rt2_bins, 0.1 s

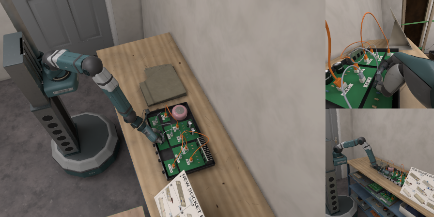R 546 -503 36, 75 -8 -66, -4 -100 7, 1, tips 18 35 106, 19 58 108, 7 45 63. Base. Camera 324 -1172 1410, 17 53 -83, 95 -31 0

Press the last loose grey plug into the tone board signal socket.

0 128 128 128 128 128 128 255 128 130 126 129 126 125 128 128 128 128 128 128
